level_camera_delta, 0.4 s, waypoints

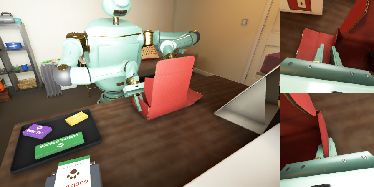R 6 378 591, 29 79 -54, -88 -1 -48, 9. L 211 295 741, 32 76 -56, -88 1 -48, 21. Base. Camera 404, 0 45 89, 100 0 0

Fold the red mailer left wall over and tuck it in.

R500511499497501499491 L581501541502500497490 B500500500
